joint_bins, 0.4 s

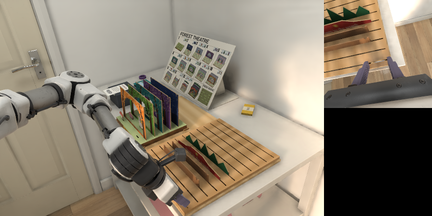R joints -50 79 110 138 -37 -86 -93, 632 -108 49, 51 0 -86, 1 -100 0, 48. Torso joints 682. Base. Camera 408 -507 591, 39 77 -50, 86 -50 -9

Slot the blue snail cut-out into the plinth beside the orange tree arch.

130 126 130 124 130 130 129 112 128 128 128 128
